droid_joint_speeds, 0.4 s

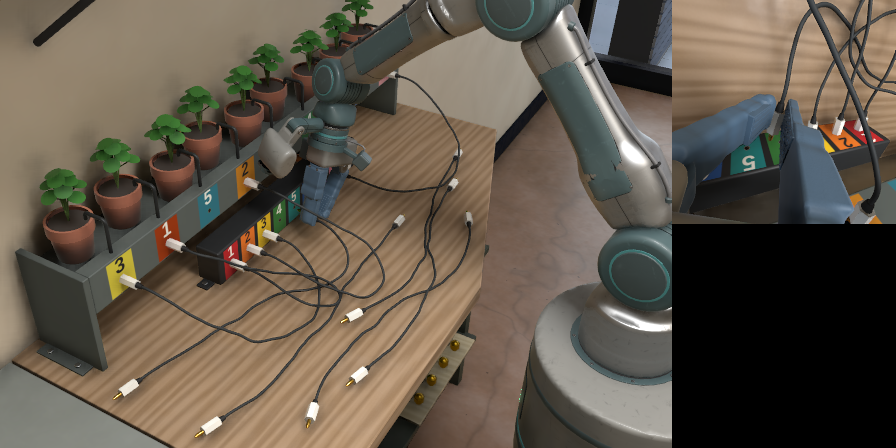R joints 8 32 99 25 50 -10, 600 -2 54, 7 31 -95, 24 92 32, 11. Torso joints 60. Base. Camera -8 1009 886, 39 -71 -58, -87 -49 1

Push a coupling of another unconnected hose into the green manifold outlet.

[-0.06, 0.18, -0.21, -0.09, 0.16, -0.29, 1.00, 0.000, 0.000, 0.000, 0.000]
